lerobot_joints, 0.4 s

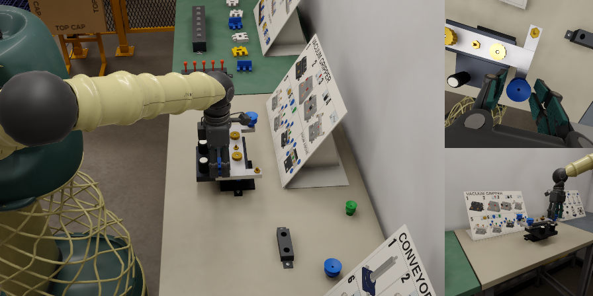R joints 136 36 44 120 -63 -62 56, 624 -140 145, 0 0 -100, 11 -99 0, 54. Torso joints 595. Camera 727 -1095 1017, -7 76 -65, 100 7 -3
{"j1.pos": 135.6, "j2.pos": 36.3, "j3.pos": 44.4, "j4.pos": 119.9, "j5.pos": -63.4, "j6.pos": -62.1, "j7.pos": 55.7, "grip.pos": 48, "t1.pos": 595.5}

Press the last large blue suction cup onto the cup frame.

{"j1.pos": 137.3, "j2.pos": 36.7, "j3.pos": 45.0, "j4.pos": 118.8, "j5.pos": -61.2, "j6.pos": -64.1, "j7.pos": 53.9, "grip.pos": 56, "t1.pos": 595.5}
